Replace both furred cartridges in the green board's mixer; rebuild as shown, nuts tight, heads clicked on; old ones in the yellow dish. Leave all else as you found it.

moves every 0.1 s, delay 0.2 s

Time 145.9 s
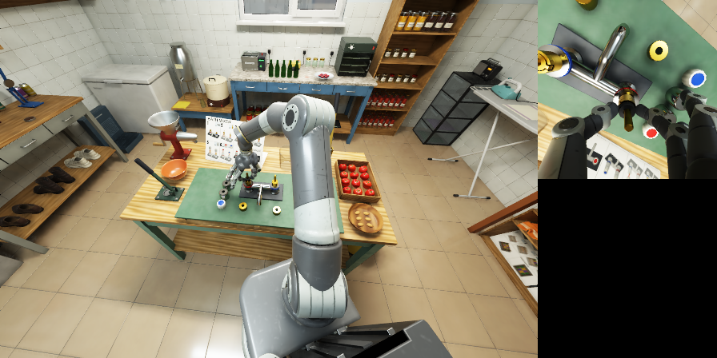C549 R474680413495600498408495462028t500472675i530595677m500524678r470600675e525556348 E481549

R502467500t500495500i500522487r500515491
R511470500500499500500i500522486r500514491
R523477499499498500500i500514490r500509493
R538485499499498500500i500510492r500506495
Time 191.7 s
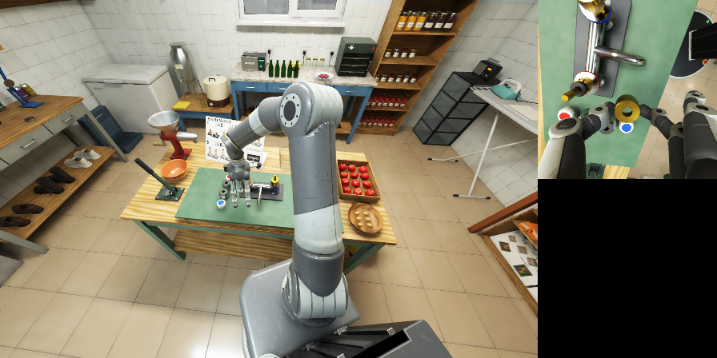C549 R470670395500600496508496400035t500469675i530603674m500528678r470599675e524545337 E481549

R507484536
R505497525
R503504515
R501505506
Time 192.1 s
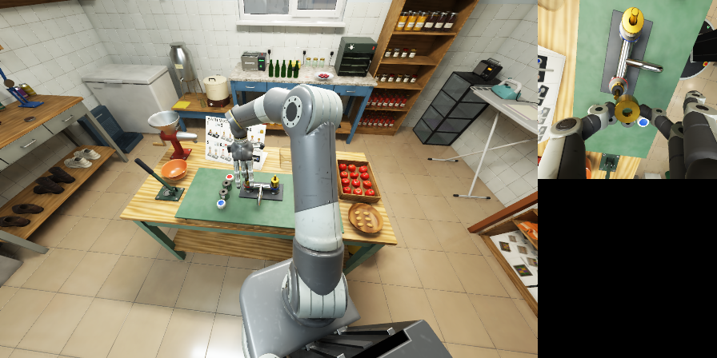C549 R473661412500600496508496400035t500469675i530603674m500528678r470598675e524550342 E481549

R500504501
R500502499
R500501499
hold
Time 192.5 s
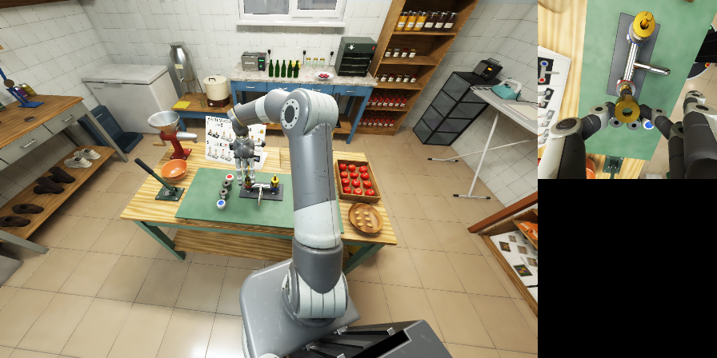C549 R474664414501600496508496400035t500469675i530603674m500528678r470598675e524552344 E481549

hold
R500503500
R499507500
R499513500
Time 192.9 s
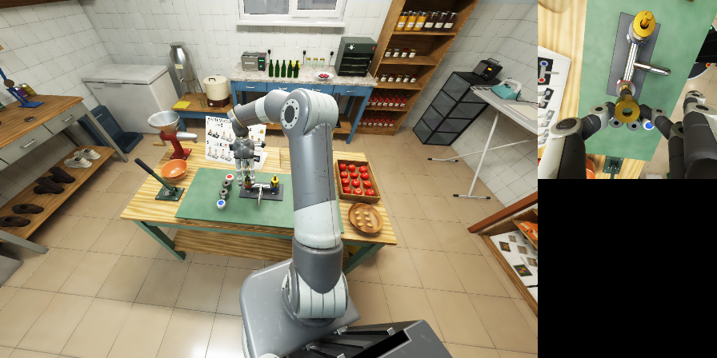C549 R474664414500600496508496400035t500469675i530603674m500528678r470598675e524552344 E481549

R500517500
R501520500
R500522500
R500521500
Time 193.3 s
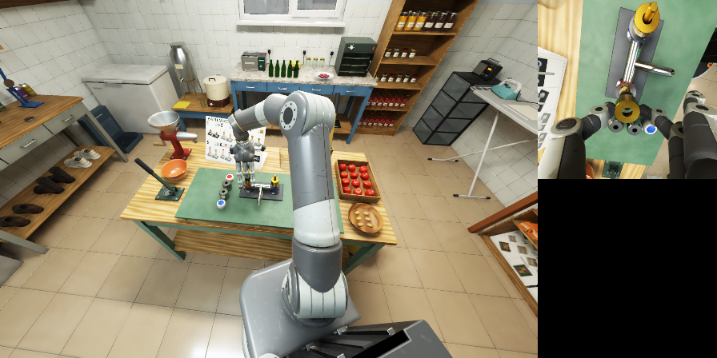C549 R474672414501600496508496400035t500469675i530603674m500528678r470598675e523555346 E481549

R500518500
R500511500
R500506500500503500500
R501503499500522500500
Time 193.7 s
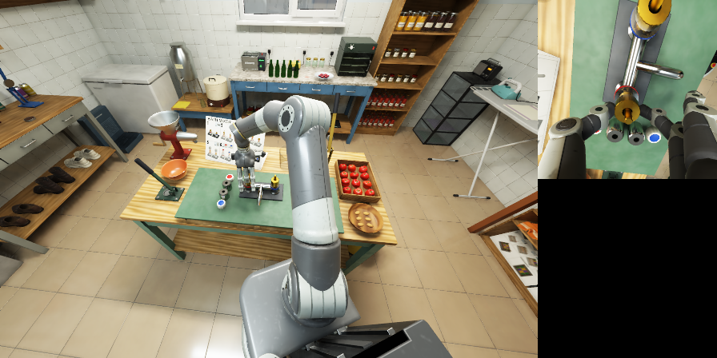C549 R474679414501600496508496400035t500469675i530603674m500528678r470598675e523558349 E481549

R501501500501542500500
R501501500501551500500
R501501499500552500500
R500501499500552500500
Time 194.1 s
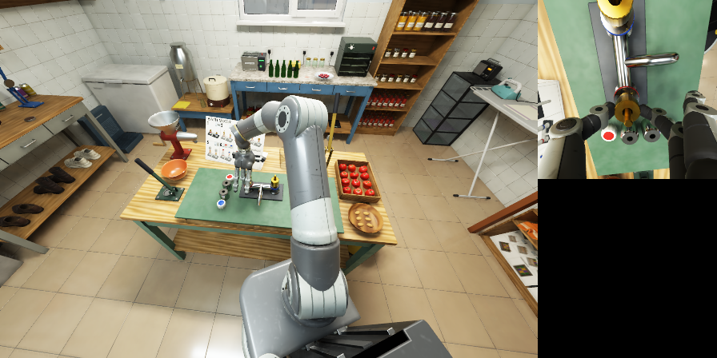C549 R473680414498600497456496410035t500469675i530603674m500528678r470598675e520556348 E481549

R500501499500552500500
R500501499500552500500
R500501499500552500500
R500501499500551500500
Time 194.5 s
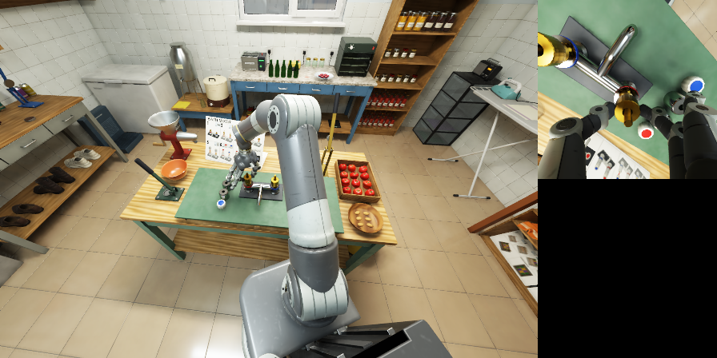C549 R473680414496600499405496469035t500469675i530603674m500528678r470598675e515554344 E481549

R500501499500551500500
R500501499500552500500
R499501499500553500500
R499501500500553500500
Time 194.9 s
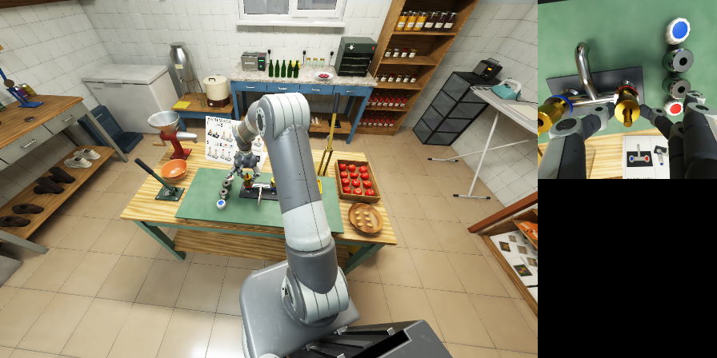C549 R473680414496600502412496547035t500469675i530603674m500528678r470598675e508552340 E481549

R499501500500554500500
R499501500500554500500
R499501500500554500500
R499501500500554500500
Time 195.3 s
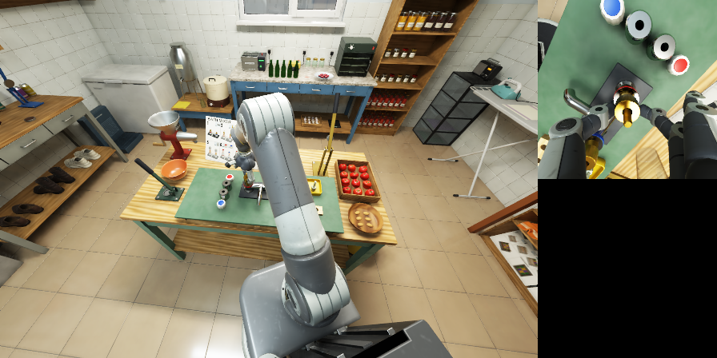C549 R473680414499600504475496597035t500469675i530603674m500528678r470598675e499551337 E481549

R499501500500555500500
R499501501500556500500
R499501501500557500500
R500501501500557499500
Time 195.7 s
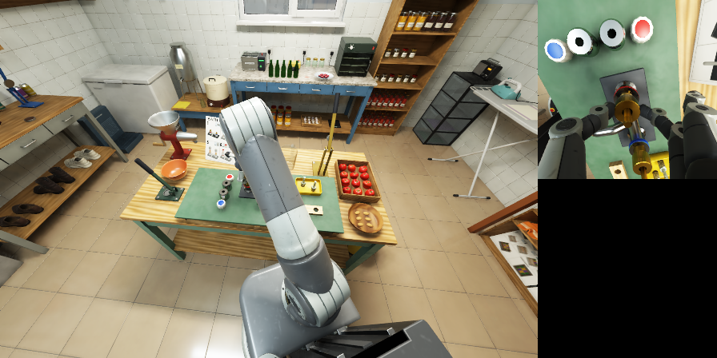C549 R473680414502600503557496582035t500469675i530603674m500528678r470598676e489554333 E481549

R500501501500556499500
R500501501500556500500
R500501501501557500500
R500501501500557500500
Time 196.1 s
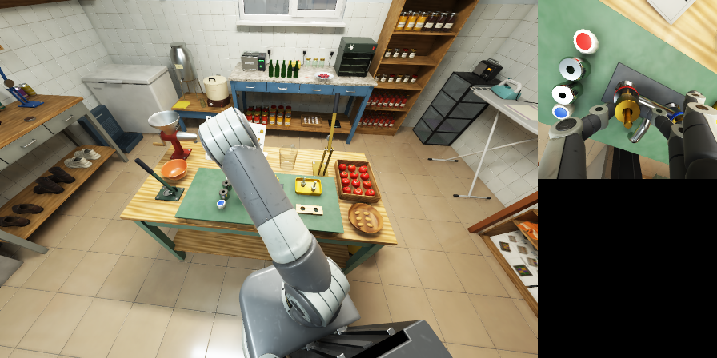C549 R473680414504600500600496509035t500469675i530603674m500528678r470598675e479558331 E481549

R500501501500557500500
R501501501500557500500
R501501500500557500500
R501501500500557500500
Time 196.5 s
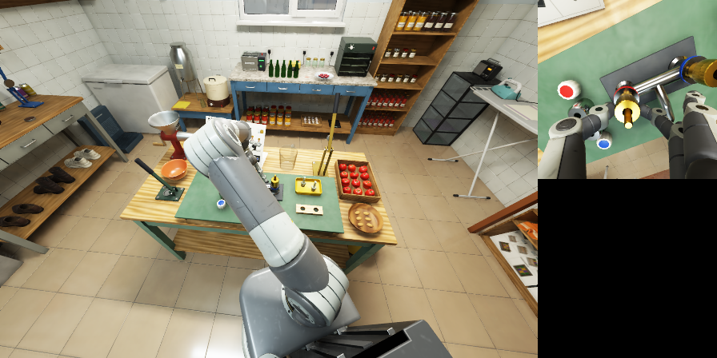C549 R473680414503600497570496429035t500469675i530602674m500528678r470598675e471565329 E481549

R501501500500556500500
R501501500500556500500
R501501500500539500500
R501501500500516500500
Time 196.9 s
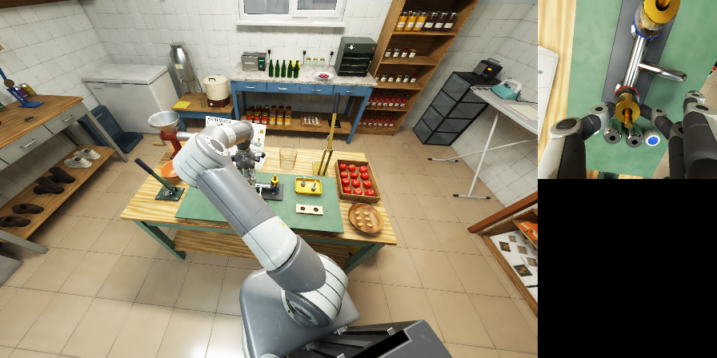C549 R473681414499600496490496401035t500469675i530602674m500528678r470598675e463572327 E481549

hold
hold
R500501500500498499500t500513497i500504498m500480494
R501501500500497499500t500503499i500501499m500495499
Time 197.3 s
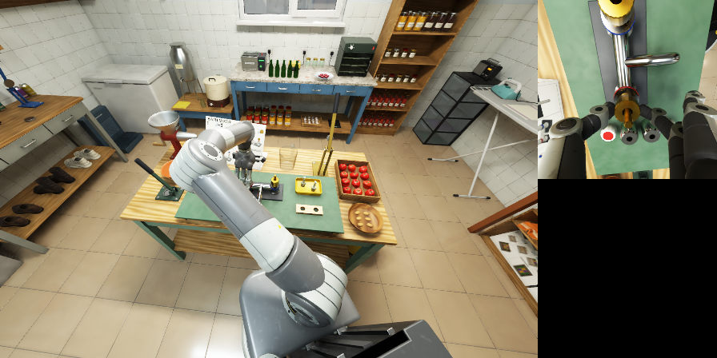C549 R474681414499600496476496403035t500469675i530603674m500528678r470598675e462573327 E481549

Rt500499500i500499500m500501500
R501501500500494500500t500498500i500499501m500502500
R500500500500474500500t500497500i500496502m500503500
R499499500500453500500t500495500i500500501m500505500r500503498
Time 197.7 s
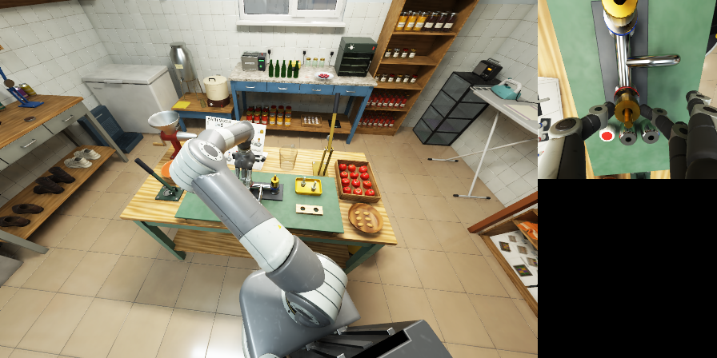C549 R474681414500600496482496402039t500468676i530602673m500530678r470598675e462573327 E481549

R499498500500444500500t500491500i500512492m500509500r500514491
R500499500500444500500t500493500i500515490m500507500r500520487
R500499500500444500500i500513491m500504500r500519487
R500500500500443500500i500511491r500514490
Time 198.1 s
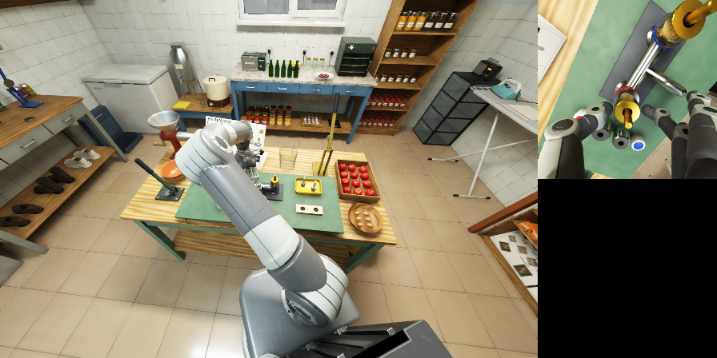C549 R473680414502600497557496418054t500461676i530610669m500538678r470609669e469566328 E481549

R500500500500444500500i500510492r500508493
R500499499500444500500i500508493r500505496
R500499499499444500500i500505496
R500500500499444500500
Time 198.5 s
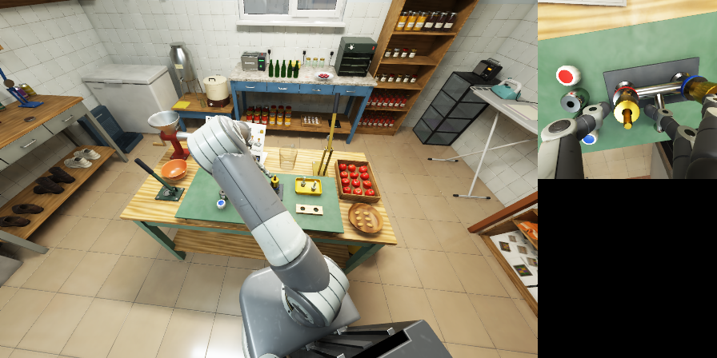C549 R474681414504600500599496491056t500459676i530623658m500539678r470623658e477559330 E481549

R500500500500444500500i500503497
R500500500500444500500i500502498
R500499499500444500500
R501499500500444500500i500503498
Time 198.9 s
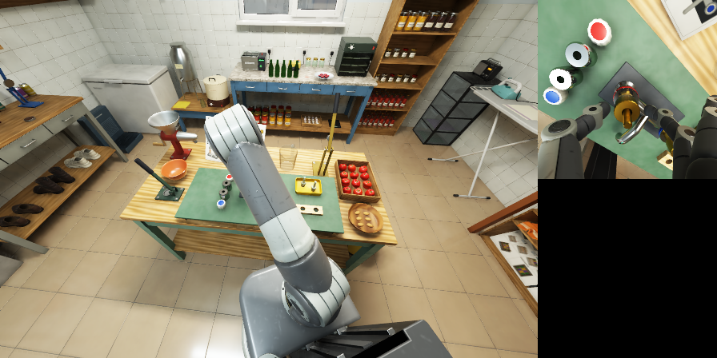C549 R473681414503600503571496571056t500459676i530623658m500539678r470624657e486555333 E481549

R501500500500445500500
R500500500499446500500i500502498
R500500500499447500500
R501500500499447500500
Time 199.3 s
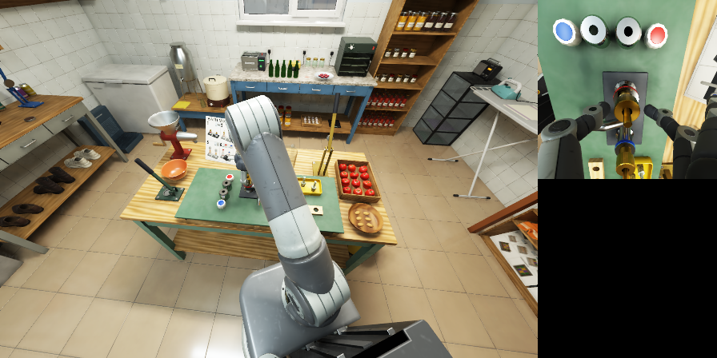C549 R473680414500600504493496600056t500459676i530625657m500539678r470624657e496552336 E481549

R501500500500447500500
R500500500500446501500
R500500500499446500500
R501500501499447500500
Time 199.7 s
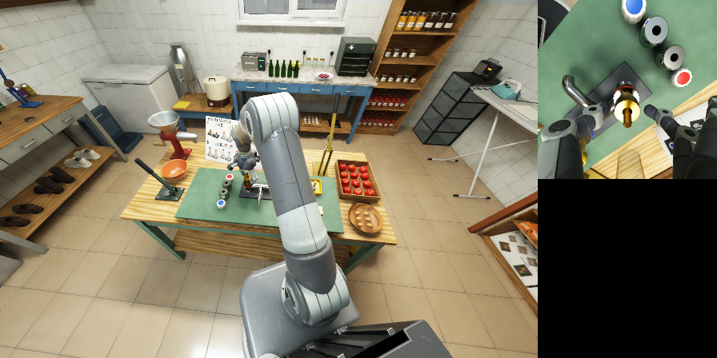C549 R473680414497600503421496561056t500459676i530625656m500539678r470624657e506551340 E481549

R500500501500447500500
R500500500500447500500
R500500500500446500500
R500500500499446500500
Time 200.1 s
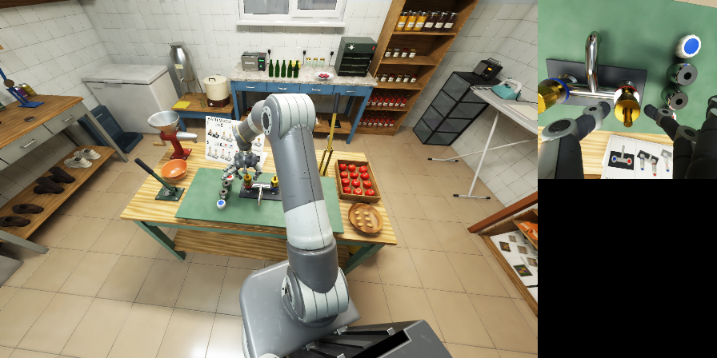C549 R473680414496600500401496483056t500459676i530625656m500539678r470624657e514553344 E481549

R500500500500447500500e510507508
R500500500500447500500
R499500500500447500500
R500501501500447500500
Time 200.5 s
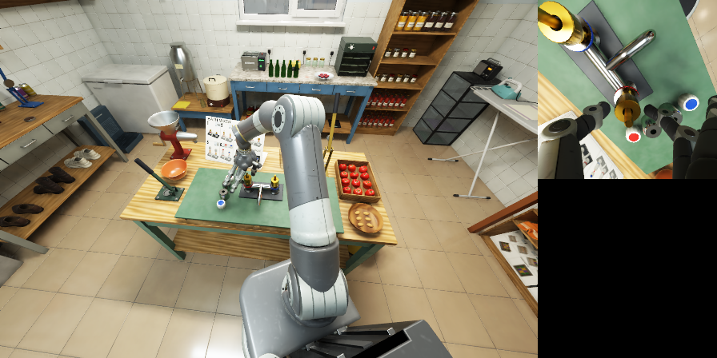C549 R473680414498600497446496416056t500459676i530625656m500539678r470624657e520556347 E481549

R500500500500453500500
R500500499500474500500
R500500500500493500500
hold
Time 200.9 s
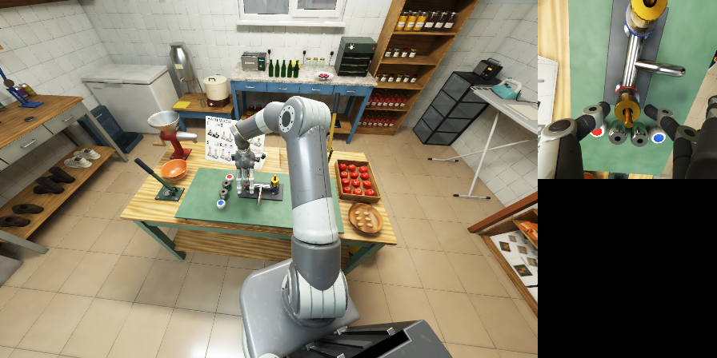C549 R473680414500600496508496400056t500459676i530625656m500539678r470624657e523558350 E481549

hold
Rt500505500m500495500
hold
Rm500495500
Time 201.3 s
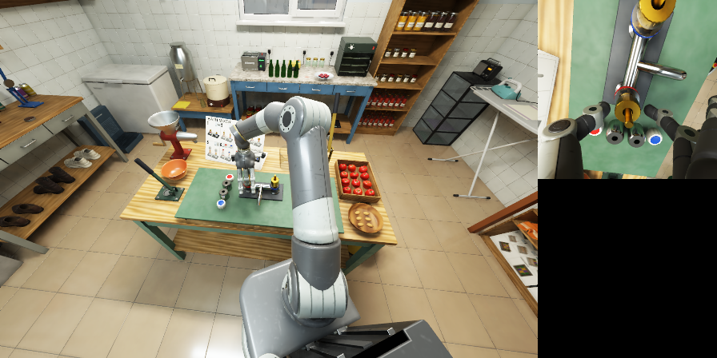C549 R473680414500600496508496400055t500460676i530625656m500538678r470624657e523559350 E481549

Rt500505500m500495500
Rt500505500m500495500
Rt500505500m500495500
Rt500505500m500495500
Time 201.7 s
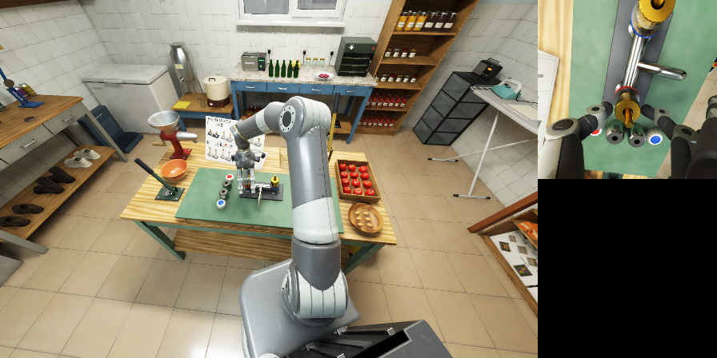C549 R473680414500600496508496400043t500465676i530625656m500532678r470624657e523559350 E481549

Rt500505500m500500499
Rt500504499i500498502m500491498
Rt500511497i500493506m500480494r500496503
R500500499t500518494m500469489r500492507
Ri500493506r500492507
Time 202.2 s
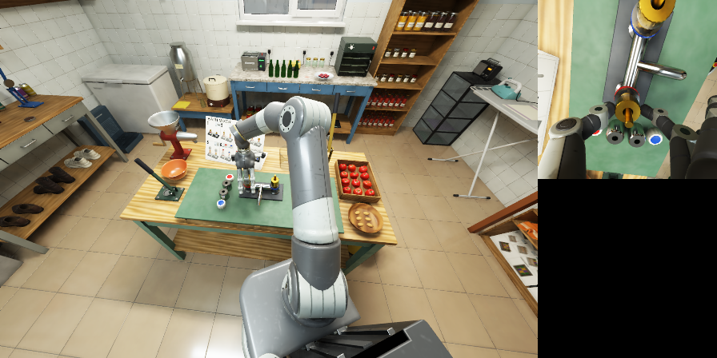C549 R473680414500600496508496400037t500469676i530623658m500530678r470623658e523559350 E481549

R500500500500506500500t500520494i500492506m500470489r500492506
R500500500500526500500i500492506r500492506
R500500500500544500500i500492506r500492505
R500500499500551500500i500492505r500492505
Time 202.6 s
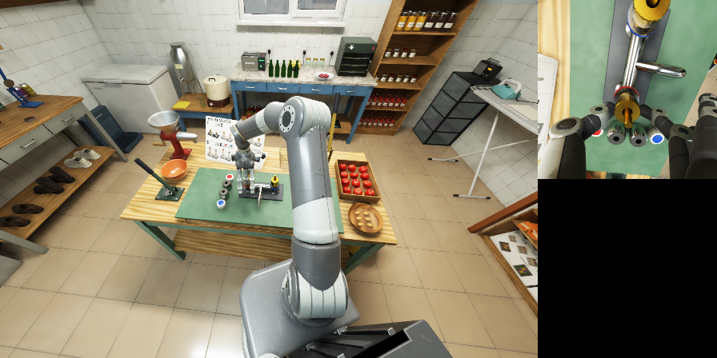C549 R473680414499600496490496401036t500469676i530614666m500528678r470613666e522558349 E481549

R500500499500552500500i500492505r500493505
R500500499500552500500i500495503r500492505
R500500499500552500500i500495503r500495503
R500500500500552500500i500495502r500500499
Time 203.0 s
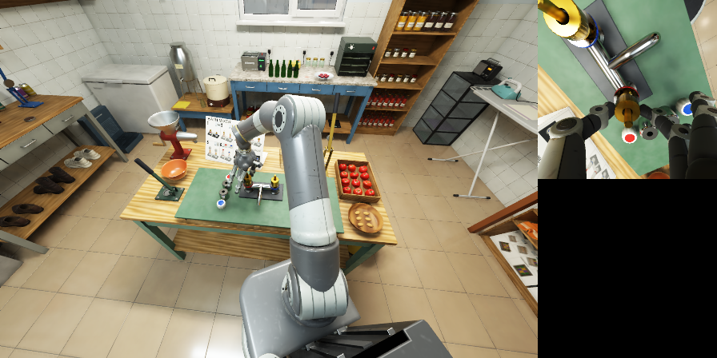C549 R473680414497600498422496438036t500469676i530605672m500528678r470605672e518555346 E481549

R500500500500552500500i500496502r500500499
R500500500500551500500i500497501r500498501
R500500500500551500500i500496502r500494503
R500500500500552500500
